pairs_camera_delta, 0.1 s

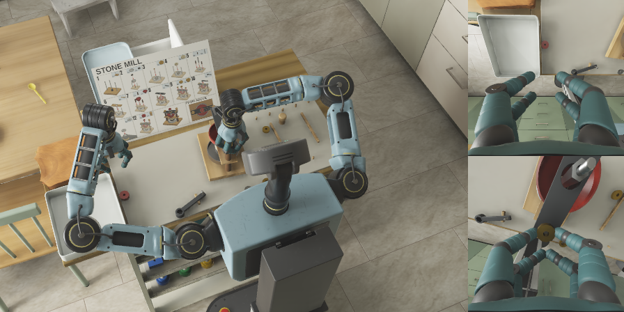R -6 -31 1764, -1 55 84, 76 -54 36, 21, tips 18 -18 131, 19 19 131, -19 6 126, -19 -7 126. L -354 18 1603, 0 55 84, 93 -31 20, 31, tips 19 23 131, 19 -24 131, -19 -24 131, -19 24 131. Base. Camera 1649, 1 -55 -83

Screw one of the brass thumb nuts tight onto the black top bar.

R: position x=-9 y=+4 z=-2 rotation rx=-0.7 ry=+18.6 rz=+27.8 grip=-15 thumb thumb_x=+0 thumb_y=+11 thumb_z=-4 index index_x=+0 index_y=-18 index_z=-7 middle middle_x=+0 middle_y=-4 middle_z=-2 ring ring_x=+0 ring_y=+3 ring_z=-1 | L: position x=+0 y=+0 z=+0 grip=+1 thumb thumb_x=+0 thumb_y=+0 thumb_z=+0 index index_x=+0 index_y=+0 index_z=+0 middle middle_x=+0 middle_y=+0 middle_z=+0 ring ring_x=+0 ring_y=+0 ring_z=+0 | base forward=+0 left=+0 turn_left=+0.0
